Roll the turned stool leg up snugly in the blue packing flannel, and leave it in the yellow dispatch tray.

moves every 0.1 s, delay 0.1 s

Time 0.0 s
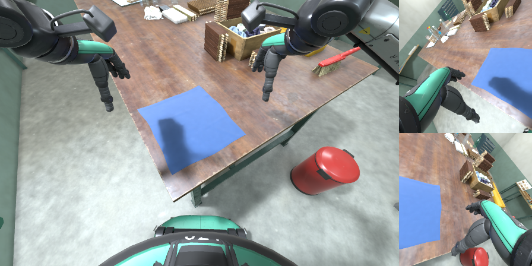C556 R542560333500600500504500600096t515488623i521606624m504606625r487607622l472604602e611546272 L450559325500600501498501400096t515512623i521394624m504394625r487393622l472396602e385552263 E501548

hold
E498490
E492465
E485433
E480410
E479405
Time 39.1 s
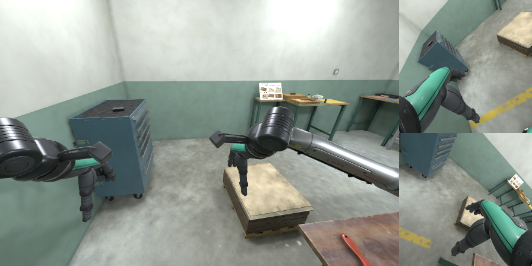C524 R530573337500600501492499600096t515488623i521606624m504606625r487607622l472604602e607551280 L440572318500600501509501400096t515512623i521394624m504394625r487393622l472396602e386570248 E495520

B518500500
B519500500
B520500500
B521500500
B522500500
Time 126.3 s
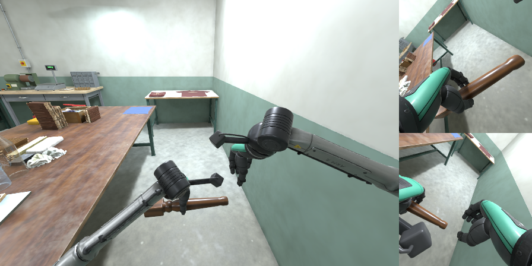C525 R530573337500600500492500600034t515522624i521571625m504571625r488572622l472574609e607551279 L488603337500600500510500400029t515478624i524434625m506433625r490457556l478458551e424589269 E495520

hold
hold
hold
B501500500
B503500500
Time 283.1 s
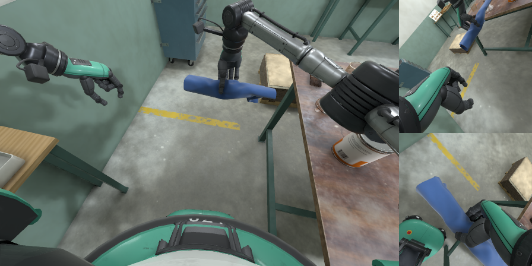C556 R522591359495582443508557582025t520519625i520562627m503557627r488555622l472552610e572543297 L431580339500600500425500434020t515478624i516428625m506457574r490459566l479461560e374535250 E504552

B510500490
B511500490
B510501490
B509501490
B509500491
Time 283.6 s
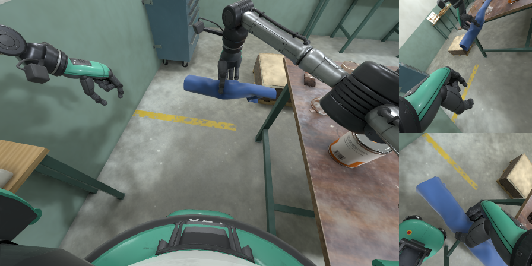C556 R522591359494582443508557582025t520519625i520562627m503557627r488555622l472552610e572543296 L431580339500600500425500434020t515478624i516428625m506457574r490459566l479461560e374535250 E504552

B508500492
B506500494
B505500495
B504500496
hold
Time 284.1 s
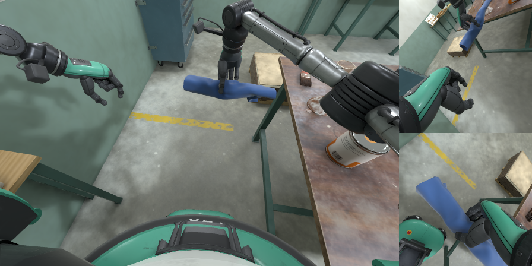C556 R522591359494582443508557582025t520519625i520562627m503557627r488555622l472552610e572543296 L431580339500600500425500434020t515478624i516428625m506457574r490459566l479461560e374535250 E504552

hold
B502501498
B504501496
B506500494
B508500493
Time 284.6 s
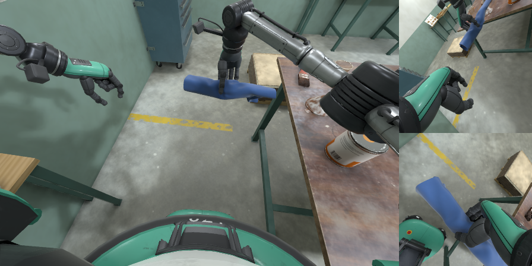C556 R522591359495582444508557582025t520519625i520562627m503557627r488555622l472552610e572543297 L431580339500600500425500434020t515478624i516428625m506457574r490459566l479461560e374535251 E504552

B509500491
B509500490
B510501490
B510501491
B508500492
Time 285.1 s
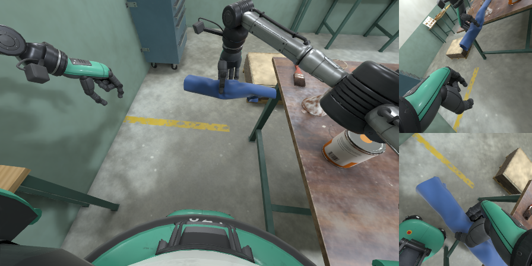C556 R522591359494582443508557582025t520519625i520562627m503557627r488554622l472552610e572543297 L431580339500600500425500434020t515478624i516428625m506457574r490459566l479461560e374535250 E504552

B507500493
B505501494
B503500497
hold
B502500500
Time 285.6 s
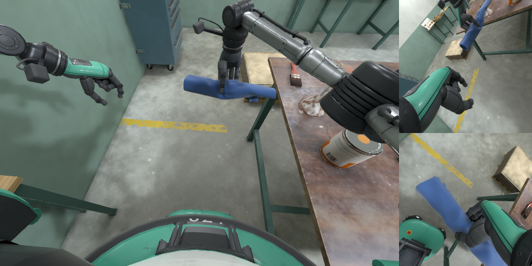C556 R522591359494582443508557582025t520519625i520562627m503556627r488554622l472552610e572543296 L431580339500600500425500434020t515478624i516428625m506457574r490459566l479461560e374535250 E504552

B503500499
B504500500
B505500500
B507500500
B508500500
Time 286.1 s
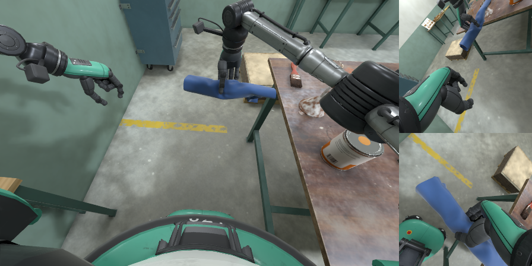C556 R522591359494582443508557582025t520519625i520562627m503556627r488554622l472552610e572543296 L431580339500600500425500434020t515478624i516428625m506457574r490459566l479461560e374535250 E504552

B509500500
B510500499
B510500499
B510500500
B510500500
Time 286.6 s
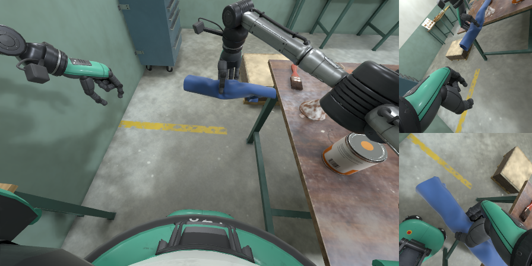C556 R522591359494582443508557582025t520519625i520562627m503556627r488554622l472552610e572543296 L431580339500600500425500434020t515478624i516428625m506457574r490459566l479461560e374535250 E504552

B510500499
B509500499
B509500500
B508500500
B506500500
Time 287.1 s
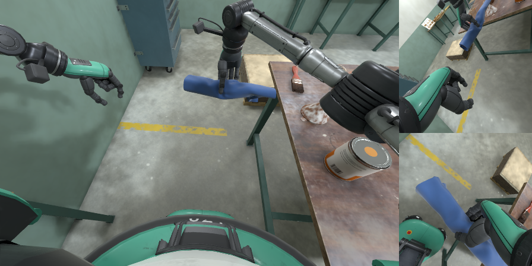C556 R522591359494582443508557582025t520519625i520562627m503556627r488554622l472552610e572543296 L431580339500600500425500434020t515478624i516428625m506457574r490459566l479461560e374535250 E504552

B504500500
B503500500
hold
B501500500
B502500500
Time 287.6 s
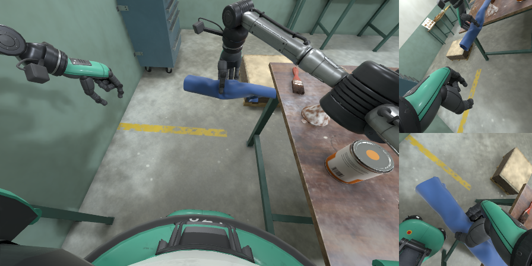C556 R522591359494582443508557582025t520519625i520562627m503556627r488554622l472552610e572543296 L431580339500600500425500434020t515478624i516428625m506457574r490459566l479461560e374535250 E504552

B503500500
B504500500
B506500499
B507500499
B508501500
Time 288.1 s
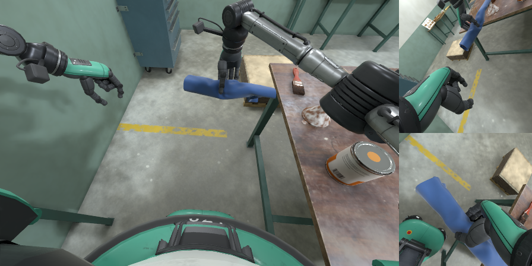C556 R522591359495582443508557582025t520519625i520562627m503556627r488554622l472552610e572543297 L431580339500600500425500434020t515478624i516428625m506457574r490459566l479461560e374535250 E504552

B509501500
B510500500
B510499500
B510500499
B511500499
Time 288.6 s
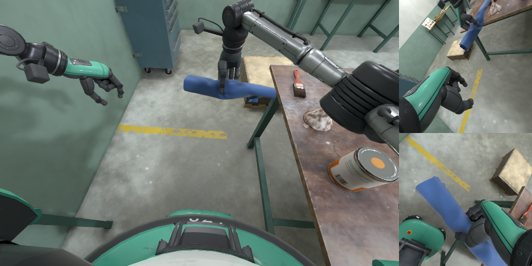C556 R523591359495582443508557582025t520519625i520562627m503556627r488554622l472552610e572543296 L431580339500600500425500434020t515478624i516428625m506457574r490459566l479461560e375535250 E504552

B511500500
B510500500
B509500499
B508500500
B507500500
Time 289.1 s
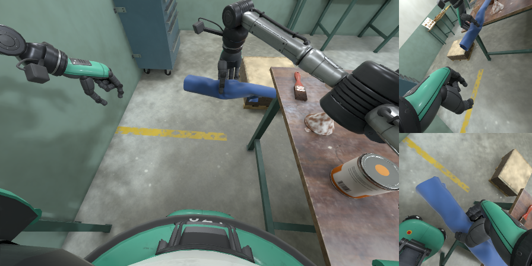C556 R522591359495582443508557582025t520519625i520562627m503556627r488554622l472552610e572543296 L431580339500600500425500434020t515478624i516428625m506457574r490459566l479461560e374535250 E504552

B506500500
B505500500
hold
B501500500
B501500500
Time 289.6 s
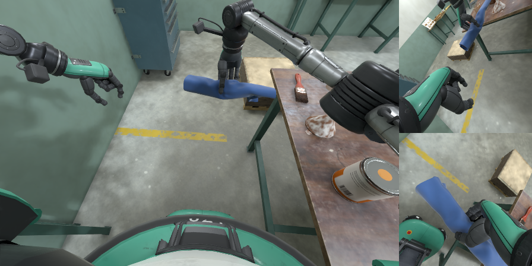C556 R522591359495582443508557582025t520519625i520562627m503556627r488554622l472552610e572543296 L431580339500600500425500434020t515478624i516428625m506457574r490459566l479461560e374535250 E504552

B502500499
B503500499
B504500500
B506500500
B507500500
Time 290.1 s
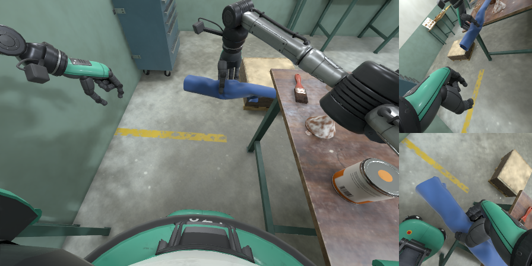C556 R522591359494582443508557582025t520519625i520562627m503556627r488554622l472552610e572543296 L431580339500600500425500434020t515478624i516428625m506457574r490459566l479461560e374535250 E504552

B508500500
B509500500
B510500499
B510500499
B510500500
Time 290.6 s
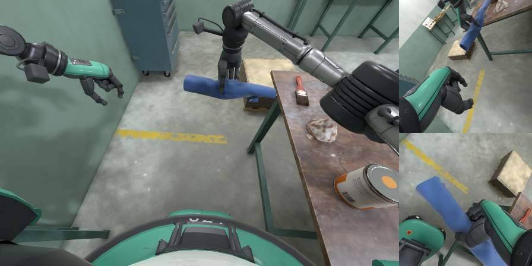C556 R522591359495582443508557582025t520519625i520562627m503556627r488554622l472552610e572543296 L431580339500600500425500434020t515478624i516428625m506457574r490459566l479461560e374535250 E504552

B510500500
B510500500
B510500500
B509500499
B508500499
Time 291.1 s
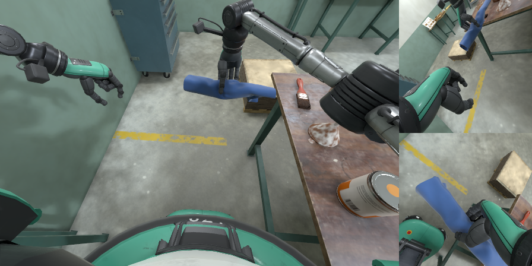C556 R522591359495582443508557582025t520519625i520562627m503556627r488554622l472552610e572543296 L431580339500600500425500434020t515478624i516428625m506457574r490459566l479461560e374535250 E504552

B506500500
B505500500
B503500500
B502500500
hold
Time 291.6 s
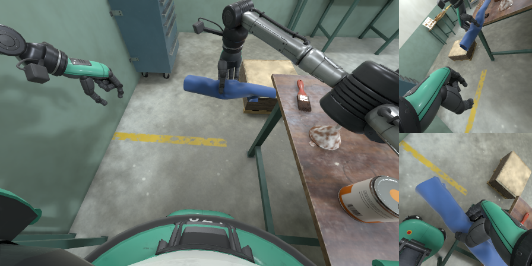C556 R522591359494582443508557582025t520519625i520562627m503556627r488554622l472552610e572543296 L431580339500600500425500434020t515478624i516428625m506457574r490459566l479461560e374535250 E504552

B502500500
B503500500
B504501500
B505501500
B507500499
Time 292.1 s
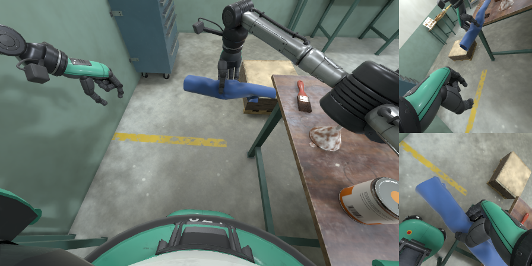C556 R522591359494582443508557582025t520519625i520562627m503556627r488554622l472552610e572543297 L431580339500600500425500434020t515478624i516428625m506457574r490459566l479461560e374535250 E504552

B508499499
B509500500
B510500500
B510500500
B510500500
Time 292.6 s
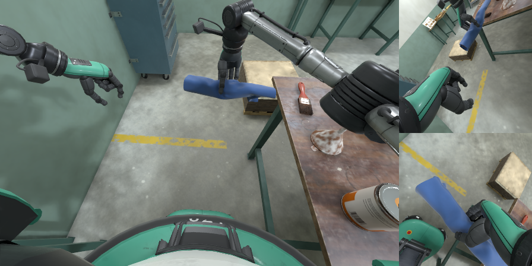C556 R522591359494582443508557582025t520519625i520562627m503556626r488554622l472552610e572543297 L431580339500600500425500434020t515478624i516428625m506457574r490459566l479461560e374535250 E504552

B510500499
B510500499
B510500500
B509500500
B508500500
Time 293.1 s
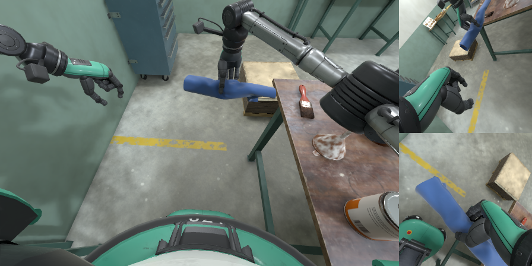C556 R522591359494582443508557582025t520519625i520562627m503556626r488554622l472552610e572543296 L431580339500600500425500434020t515478624i516428625m506457574r490459566l479461560e374535250 E504552

B507500500
B506500499
B504500499
B503500500
hold
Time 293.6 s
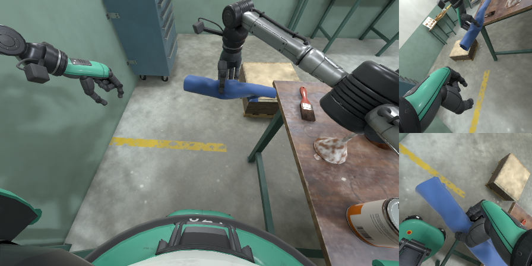C556 R522591359494582443508557582025t520519625i520562627m503556626r488554622l472552610e572543296 L431580339500600500425500434020t515478624i516428625m506457574r490459566l479461560e374535250 E504552

B501500500
B502500500
B503500500
B505500500
B506500500
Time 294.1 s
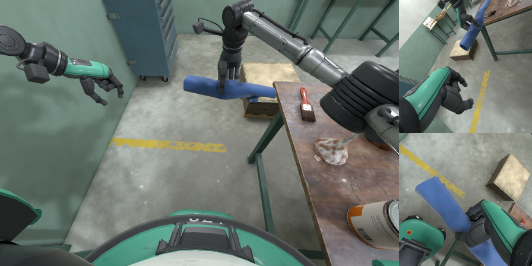C556 R522591359495582443508557582025t520519625i520562627m503556626r488554622l472552610e572543297 L431580339500600500425500434020t515478624i516428625m506457574r490459566l479461560e374535250 E504552

B507500500
B508500499
B510500499
B510500500
B510500500
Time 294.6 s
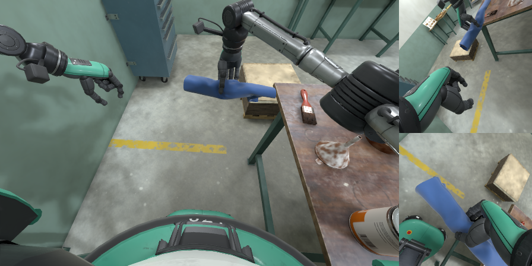C556 R522591359495582443508557582025t520519625i520562627m503556626r488554622l472552610e572543297 L431580339500600500425500434020t515478624i516428625m506457574r490459566l479461560e374535250 E504552

B510500499
B510500499
B510501500
B510501500
B509500500
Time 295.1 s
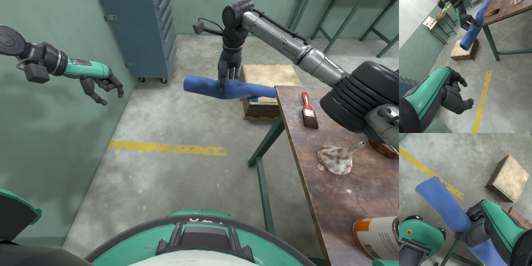C556 R522591359494582443508557582025t520519625i520562627m503556626r488554622l472552610e572543297 L431580339500600500425500434020t515478624i516428625m506457574r490459566l479461560e374535250 E504552

B508499500
B507500500
B505500499
B504500499
hold
